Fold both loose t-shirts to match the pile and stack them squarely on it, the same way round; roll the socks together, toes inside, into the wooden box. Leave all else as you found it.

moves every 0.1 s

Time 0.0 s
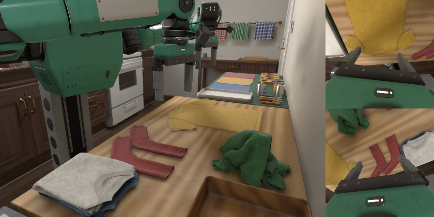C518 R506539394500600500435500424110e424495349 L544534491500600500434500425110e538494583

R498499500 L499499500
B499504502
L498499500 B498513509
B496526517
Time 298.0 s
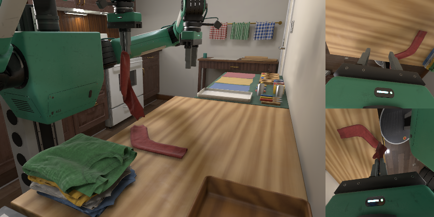C518 R465517452500600500410500543003e439454363 L525530468500600500457500410057e515501557

hold
hold
hold
hold
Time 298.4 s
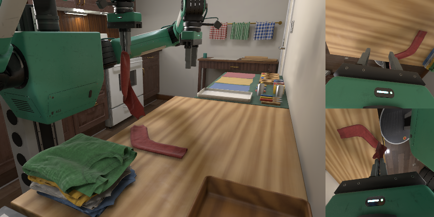C518 R465517452500600500410500543003e439454363 L525530468500600500457500410057e515501557

hold
hold
hold
hold
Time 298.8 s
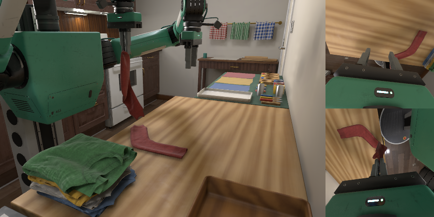C518 R465517452500600500410500543003e439454363 L525530468500600500457500410057e515501557

hold
hold
hold
hold
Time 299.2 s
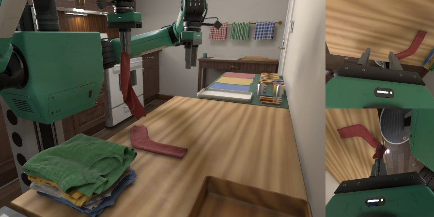C518 R465517452500600500410500543003e439454363 L525530468500600500457500410057e515501557

hold
hold
hold
hold
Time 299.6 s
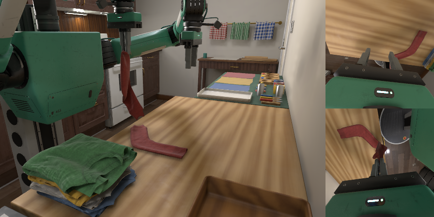C518 R465517452500600500410500543003e439454363 L525530468500600500457500410057e515501557

R498500499
R498501499
R499502499
R499502500
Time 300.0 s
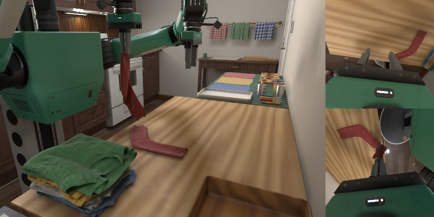C518 R465517452500600500410500543003e439454363 L525530468500600500457500410057e515501557

R498503500
R498504499
R499504498
R499504498
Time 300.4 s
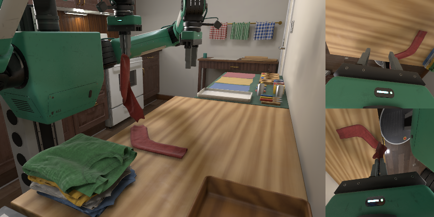C518 R465519452500600500410500543003e439455363 L525530468500600500457500410057e515501557

R498505499
R498505499
R498506499
R499507498
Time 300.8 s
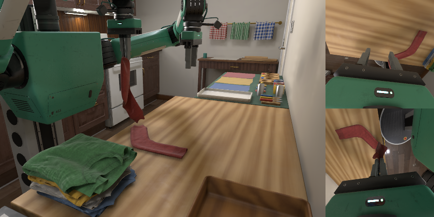C518 R465522452500600500410500543003e440456362 L525530468500600500457500410057e515501557

R500507497
R501508496
R502509495
R504510494e502504496
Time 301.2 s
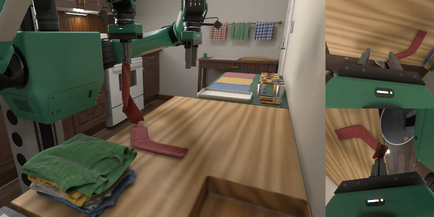C518 R466526450500600500410500543003e441457361 L525530468500600500457500410057e515501557

R506510493e502504496
R506510492
R506510491
R505510492
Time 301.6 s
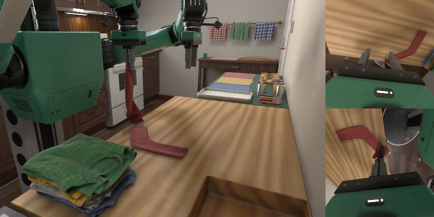C518 R469531447500600500410500543003e442460359 L525530468500600500457500410057e515501557

R505510492501500501500
R506510492
R506510492500500501500
R506509492500500501500
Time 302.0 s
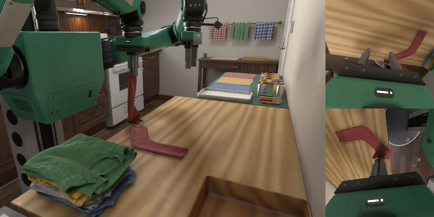C518 R472536443498600501410498543003e444463356 L525530468500600500457500410057e515501557

R506508491
R505508491
R505509492501500501500
R505508492
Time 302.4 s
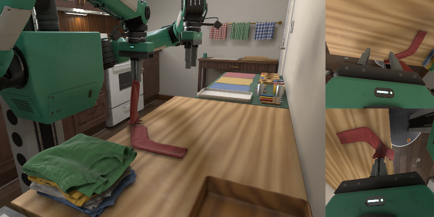C518 R475540440497600502410496543003e445467353 L525530468500600500457500410057e515501557

R505507493
R505506493500500500500
R504506494500500501500
R503505494
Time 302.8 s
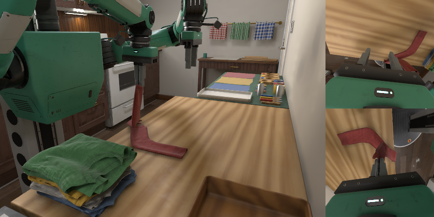C518 R478543437495600502410495543003e445470351 L525530468500600500457500410057e515501557

R501503496
hold
hold
hold
hold
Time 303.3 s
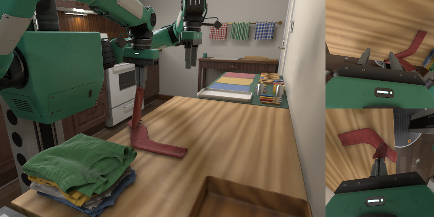C518 R479544436495600502410495543003e446470351 L525530468500600500457500410057e515501557

R501502497
R504505494501500501500
R506506492
R506507491501500501500
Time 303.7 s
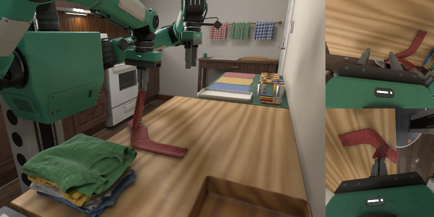C518 R480546435494600503410494543003e446473349 L525530468500600500457500410057e515501557

R506508491
R507509490500500501500e501506496
R508510489500500502500
R508510489
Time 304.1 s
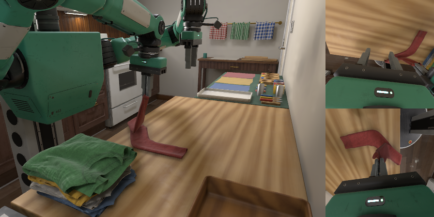C518 R484550430492600503410491543003e447476347 L525530468500600500457500410057e515501557

R509511488501500501500
R509511488501500501500
R508512488501500502500
R509511488
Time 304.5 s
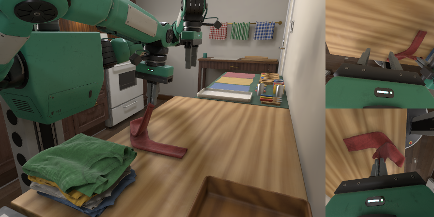C518 R489556425489599505410488543003e447481344 L525530468500600500457500410057e515501557

R509511488501500501500
R509512488501500502500
R509512488501500502500
R508512488501500502500
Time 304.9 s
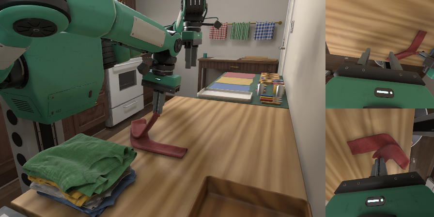C518 R493561420486599506411485542003e448486341 L525530468500600500457500410057e515501557

R508511489501500503500
R508511490502500503500
R508510490502500502500
R508510489501500502500
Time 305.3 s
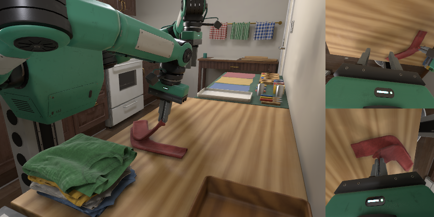C518 R498567415482598509411480542003e449492339 L525530468500600500457500410057e515501557

R507510490501500503500
R506510491501500503500
R506509491501500502500e503508500
R506508492501500502500e503506501
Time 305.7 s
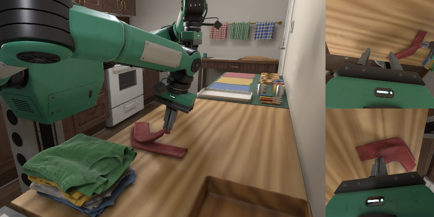C518 R501571411478597510412476542003e450496339 L525530468500600500457500410057e515501557

R505507493501500502500
R504506494
R504505494501500501500
R503505495501500502500
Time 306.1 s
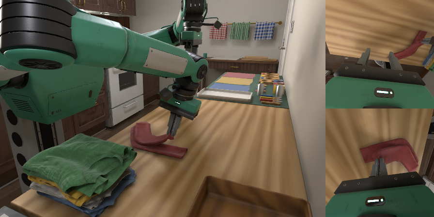C518 R504574408476596511413473541003e451499339 L525530468500600500457500410057e515501557

hold
R499500499
hold
hold
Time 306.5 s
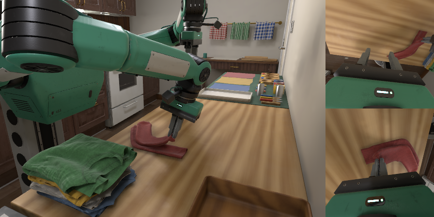C518 R504575407475596512413472541003e452499339 L525530468500600500457500410057e515501557

hold
hold
R498501497
R498502494
R497504493500500499500
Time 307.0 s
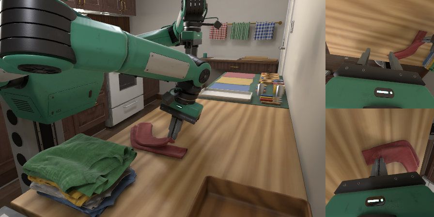C518 R504576406475596511413473541003e451500338 L525530468500600500457500410057e515501557

R497505493
R498505495500500499500
R499506497
R500507498500500499500
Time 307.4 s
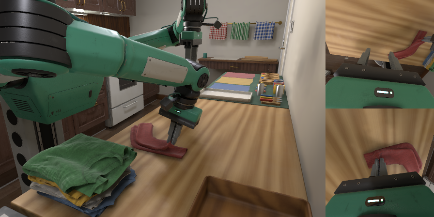C518 R504579404476597511413474541003e450501336 L525530468500600500457500410057e515501557

R500507498499500499500
R500506500
R500506501500500499500
R501506501
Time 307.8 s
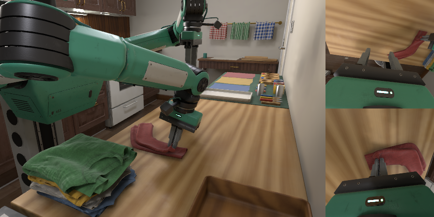C518 R504582404478597510412475542003e451502337 L525530468500600500457500410057e515501557

R501505501500500499510
R501502500500500500505
R502499499
R503499498500500500503
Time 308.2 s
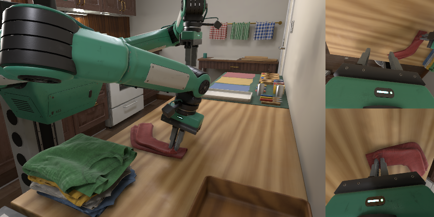C518 R506583404478597510412475542006e451503337 L525530468500600500457500410057e515501557

R504499498500500500520
R504499498
R503499498500500499511
R503499498
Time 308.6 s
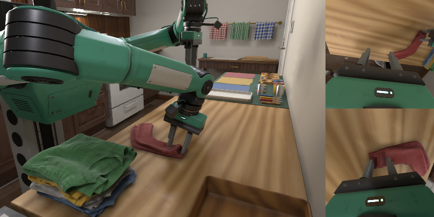C518 R508583403478597510412476542037e452504338 L525530468500600500457500410057e515501557

R503498498500500500503
R503496499
R502495499
R502493499
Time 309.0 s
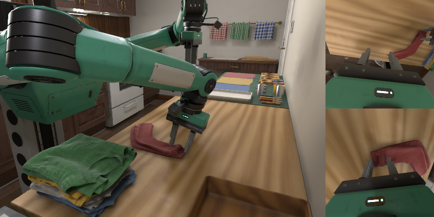C518 R509582403478597510412475542040e453504339 L525530468500600500457500410057e515501557

R501491500500500500504
R501491501
R500492500
R499495500
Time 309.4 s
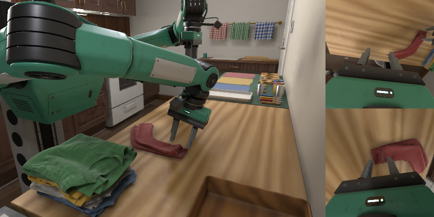C518 R510579403478597510412475542044e453502339 L525530468500600500457500410057e515501557

hold
hold
R499502500
R498504499
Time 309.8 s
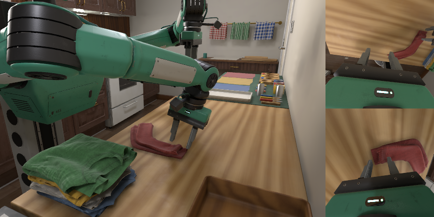C518 R510579403478597510412475542044e453503339 L525530468500600500457500410057e515501557

R498505499
R498506499
R498507500
R498507500
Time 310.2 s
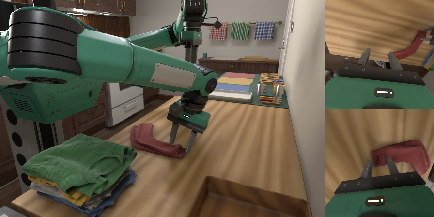C518 R510583403478597510412475542044e453504339 L525530468500600500457500410057e515501557

R498506499
R498506499
R498506499
R498505500500500499494
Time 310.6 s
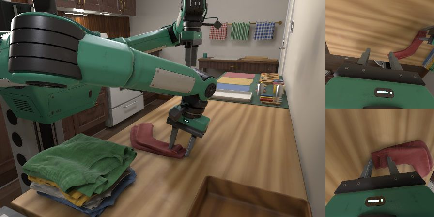C518 R509586403478597510412475542044e453506339 L525530468500600500457500410057e515501557

R498502500e501498502
R497501501500500500490e501498502
R497500501
R496500501500500500494
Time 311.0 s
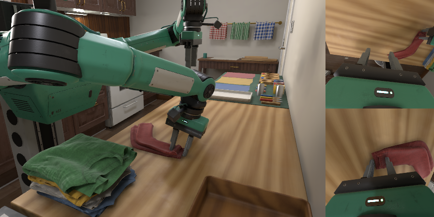C518 R509586403478597510412476542027e453505339 L525530468500600500457500410057e515500557

R496500501
R496500501500500500495
R496500501
R496500501500500500494
